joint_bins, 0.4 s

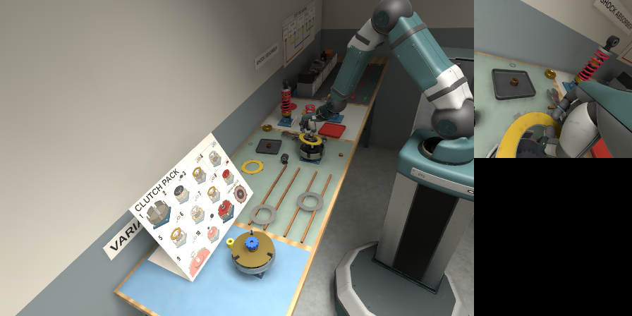R joints 102 37 123 -21 20, -23 -521 87, 18 -14 -97, -46 -89 5, 5, tips 18 32 107, 18 60 108, 6 44 69. Torso joints 667. Base. Camera 947 62 809, -55 -60 -59, -66 74 -13

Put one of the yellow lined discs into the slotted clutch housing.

129 132 126 126 128 0 128 128 128 128 128 128 128 128 128 128 128 128 128
